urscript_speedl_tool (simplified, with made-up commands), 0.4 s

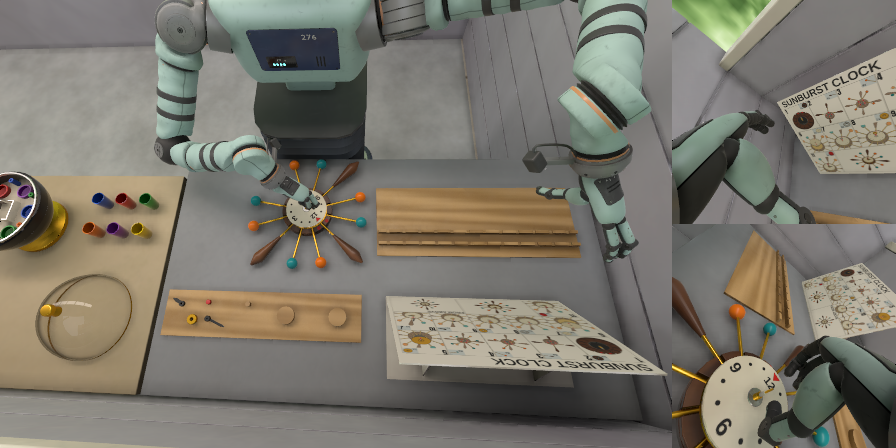R -132 803 366, 4 100 -2, 87 -4 -50, 21, tips 13 15 90, 14 60 91, 5 37 62. L 340 518 188, 0 100 0, -57 0 82, 81, tips 13 28 92, 18 -107 92, 4 -108 93. Base. Camera 1619, -6 93 36, 100 6 0

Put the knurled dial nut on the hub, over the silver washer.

right: speedl(in_tool([0.001, 0.002, -0.034, 0.00, 0.00, 0.00]), a=5)
right: rq_move(191)
right: set_thumb([0.002, 0.007, 0.000])
right: set_index([0.000, 0.000, 0.000])
right: set_middle([0.000, 0.000, 0.000])
left: speedl(in_tool([0.000, 0.000, 0.000, 0.00, 0.00, 0.00]), a=5)
left: rq_move(0)
left: set_thumb([0.000, 0.000, 0.000])
left: set_index([0.000, 0.000, 0.000])
left: set_middle([0.000, 0.000, 0.000])
set_base([0.000, 0.000, 0.000])
